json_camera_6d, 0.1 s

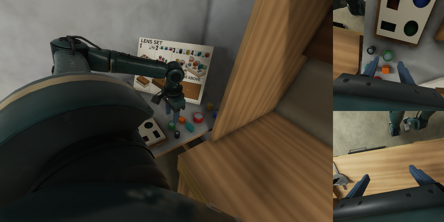R 361 325 99, 0 74 68, -54 -57 62, 110. L 24 22 637, -1 74 68, -49 -60 64, 52. Base. Head 57 43. Camera 1376, 0 -73 -68
{"right": {"position": [0.361, 0.325, 0.099], "rotation": [-0.842, 0.367, -0.396, -0.539, -0.568, 0.621], "gripper": 0.110}, "left": {"position": [0.024, 0.022, 0.637], "rotation": [-0.874, 0.322, -0.364, -0.486, -0.596, 0.640], "gripper": 0.052}, "base": [0.000, 0.000, 0.000], "head": [1.000, 0.750]}

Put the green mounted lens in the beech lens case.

{"right": {"position": [0.361, 0.325, 0.099], "rotation": [-0.842, 0.367, -0.396, -0.539, -0.568, 0.621], "gripper": 0.110}, "left": {"position": [0.024, 0.027, 0.642], "rotation": [-0.874, 0.322, -0.364, -0.486, -0.596, 0.640], "gripper": 0.052}, "base": [0.000, 0.000, 0.000], "head": [0.999, 0.750]}
